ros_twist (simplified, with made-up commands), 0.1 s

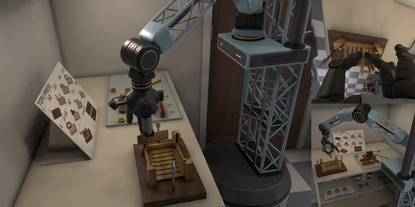R 678 545 169, 1 -8 -100, 11 -99 8, 0, tips 0 -13 175, 30 97 176, 0 11 178, -30 94 176. Camera 752 1290 687, -13 -87 -48, -98 18 -4

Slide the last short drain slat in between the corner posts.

twist: {linear: {x: -0.091, y: 0.198, z: -0.016}, angular: {x: -0.02, y: 0.01, z: -0.24}}
gripper: {position: 0.000}
thumb: {thumb_x: 0.000, thumb_y: 0.000, thumb_z: 0.000}
index: {index_x: 0.000, index_y: 0.000, index_z: 0.000}
middle: {middle_x: 0.000, middle_y: 0.000, middle_z: 0.000}
ring: {ring_x: 0.000, ring_y: 0.000, ring_z: 0.000}
